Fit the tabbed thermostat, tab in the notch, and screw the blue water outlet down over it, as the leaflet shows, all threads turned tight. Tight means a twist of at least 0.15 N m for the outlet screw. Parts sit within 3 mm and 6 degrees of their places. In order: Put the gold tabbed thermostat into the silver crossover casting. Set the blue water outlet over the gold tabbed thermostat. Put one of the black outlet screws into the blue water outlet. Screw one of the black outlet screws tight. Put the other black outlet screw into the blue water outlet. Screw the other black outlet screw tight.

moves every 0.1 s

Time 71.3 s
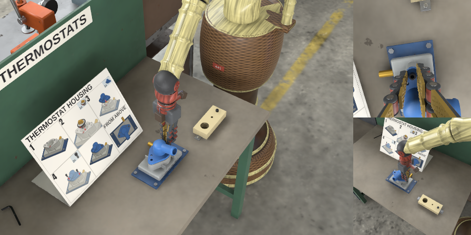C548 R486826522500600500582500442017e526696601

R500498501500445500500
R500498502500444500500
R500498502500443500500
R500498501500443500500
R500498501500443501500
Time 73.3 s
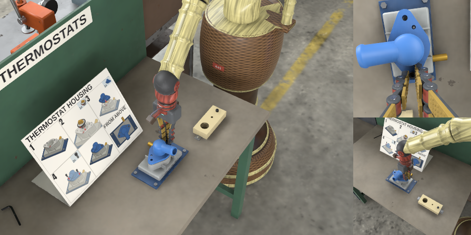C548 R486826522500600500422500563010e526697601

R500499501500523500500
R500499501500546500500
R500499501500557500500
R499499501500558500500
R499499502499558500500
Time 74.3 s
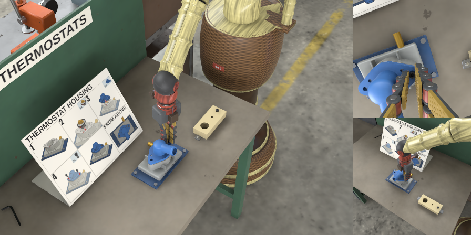C548 R486826522500600500584500554010e526697601

R500499503500557500500
R500499504500558500500
R500499504500558499500
R501499504500557499500
R501499503500557499500
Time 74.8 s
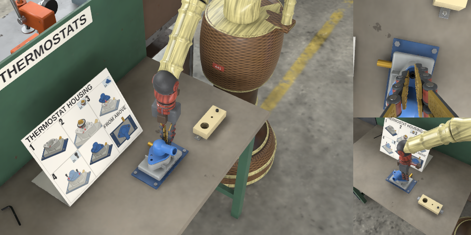C548 R485826522500600499589500455010e526696601

R501499503500554500510
R501499503500535500507
R501499502500514499500
R501499502501500499500
R501499502501490500500
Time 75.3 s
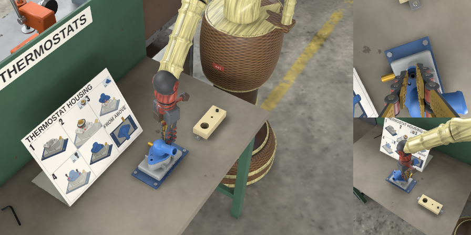C548 R486826523500600500565500424017e526697601

R501499501500471500500
R500498501500454500500
R500497501500445500500
R500497501500443500500
R500498501500443500500
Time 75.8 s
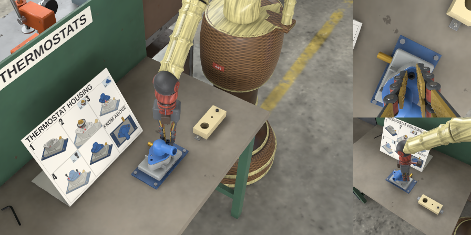C548 R486826522500600500600500500017e526697601

R500498501500444500500
R500498501500444500500
R500498502500443500500
R500498502500443500500
R500498502500444500500
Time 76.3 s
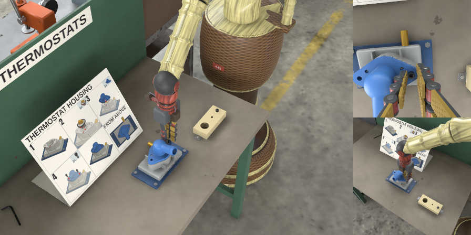C548 R486826522500600500560500580017e526697601

R500498501500444500500
R500498501500443500500
R500498501500443500500
R500498502500444500483
R500499502500444500500
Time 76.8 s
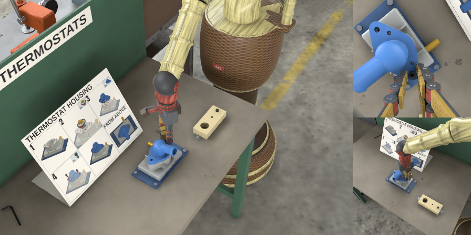C548 R486826522500600500454500589017e526697600

R500499501500447500500
R500498501499469500500
R500498501499495500500
R500498502500519500500
R500498502500535500500
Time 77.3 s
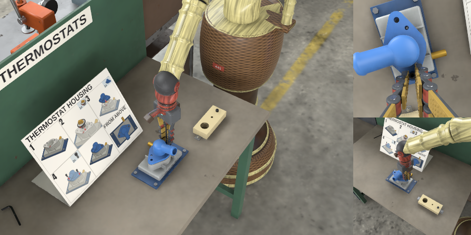C548 R486826522500600500438500578010e526697601

R500498502500543500500
R500498502500544500500
R500498502500543499500
R500498502499543499500
R500498502500543500500
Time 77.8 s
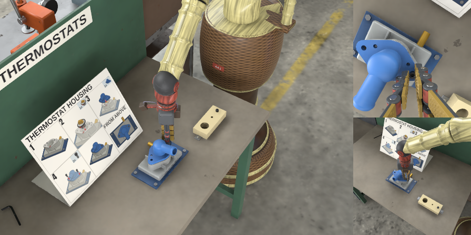C548 R486826522500600499512501599010e526697601

R500498502500540500510
R500498502500526500507
R500498503500511500500
R500498503500499500500
R500498502500491500500
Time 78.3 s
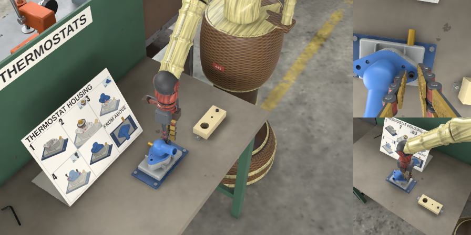C548 R486826522500600500539500592019e526697601

R500498501500477500500
R500498501500465500500
R500499501500458500500
R500498501500457500500
R500498502500457500500
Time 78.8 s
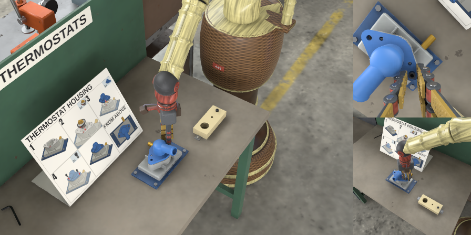C548 R486826522500600500482500598017e526697601

R500498502500457500483
R501498502500456500500
R501498501500459500500
R500498501500474500500
hold
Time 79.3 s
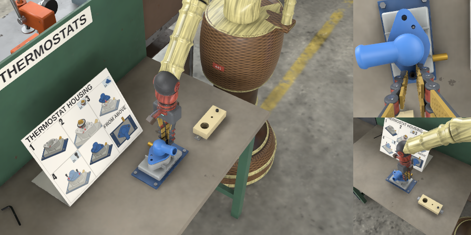C548 R486826522500600500423500563012e526697600

hold
hold
hold
hold
R500498501499523500500
